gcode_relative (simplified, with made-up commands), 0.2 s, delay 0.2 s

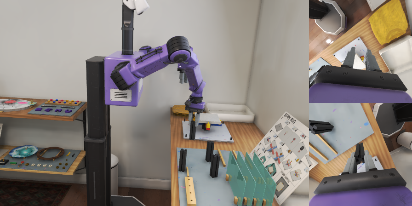R 430 -87 155, -1 0 -100, -92 39 0, 26. L 392 351 293, 0 0 -100, 71 70 0, 33. Base. Camera 255 -1446 666, -3 96 -29, 100 4 5

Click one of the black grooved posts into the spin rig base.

T1 G91 G1 X-6.3 Y35.8 Z1.9 A-0.2 B0.0 C5.3 S0.3
